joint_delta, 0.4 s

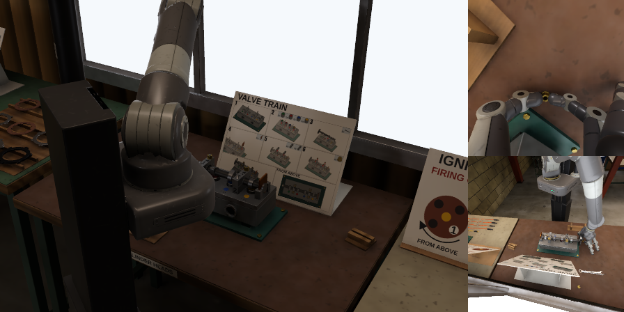R joints -54 63 21 107 -66 25 44, 197 460 6, 0 0 -100, 31 95 0, 8, tips 0 -18 159, 30 124 157, 0 14 160, -30 124 157. Torso joints 930. Base. Camera -316 -1042 1078, 41 76 -51, 88 -47 0

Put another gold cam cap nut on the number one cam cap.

R506488507508505507492492t500503498i500492507m500496497r500492507 B500500500
